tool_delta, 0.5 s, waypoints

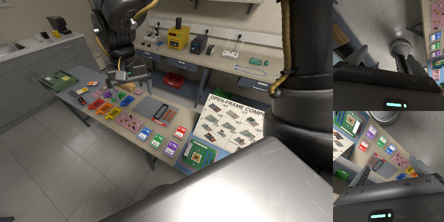R -120 282 311, 0 100 0, -92 0 -39, 110. L -550 264 153, 0 100 0, 92 0 39, 110. Base. Camera 701, 0 77 64, 100 0 0

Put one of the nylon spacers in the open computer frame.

R500500500500500500500 L500500500500500500500 B564509668
